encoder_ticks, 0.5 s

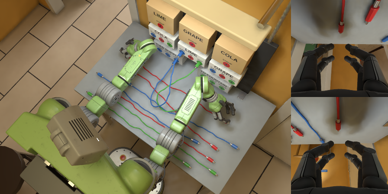R joints -5 18 55 29 -1 -125 39, 613 -323 93, 1 -69 -72, 100 2 0, 28, tips 19 -22 146, 18 22 146, -18 22 147, -18 -22 146. L joints -1 22 52 25 -4 -119 33, 629 359 94, 2 69 -72, -100 3 0, 28, tips 18 22 146, 18 -22 146, -18 -21 146, -18 22 147. Torso joints 625. Base. Camera 75 -365 1571, 24 28 -93, 60 -79 -9
1988,2249,2668,2377,2040,622,2497,28,19,-22,146,18,22,146,-18,22,147,-18,-22,146,2033,2297,2643,2333,2000,698,2429,28,18,22,146,18,-22,146,-18,-21,146,-18,22,147,625,0,0,2048

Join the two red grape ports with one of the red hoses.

1961,2269,2589,2349,1943,663,2551,12,19,-12,144,18,10,143,-18,7,143,-18,-8,143,2005,2281,2581,2336,1882,769,2448,7,18,10,143,18,-5,141,-18,-6,141,-18,5,142,625,0,0,2048
